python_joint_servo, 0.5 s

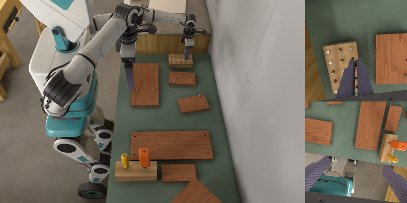R joints 155 31 -114 94 -36 101 -123, 342 -148 457, 0 0 -100, 0 -100 0, 128. L joints 89 26 -103 32 -79 82 6, 636 351 88, 0 0 -100, 0 -100 0, 6. Torso joints 369. Base. Camera 420 -864 1180, 0 62 -78, 100 -1 -1
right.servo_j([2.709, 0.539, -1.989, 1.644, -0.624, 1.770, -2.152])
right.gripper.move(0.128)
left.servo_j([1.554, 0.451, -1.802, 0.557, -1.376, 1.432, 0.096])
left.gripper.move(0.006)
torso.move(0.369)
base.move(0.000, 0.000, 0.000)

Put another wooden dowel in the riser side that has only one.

right.servo_j([2.709, 0.540, -1.989, 1.645, -0.624, 1.769, -2.151])
left.servo_j([1.589, 0.392, -1.848, 0.911, -1.388, 1.371, 0.499])
left.gripper.move(0.000)
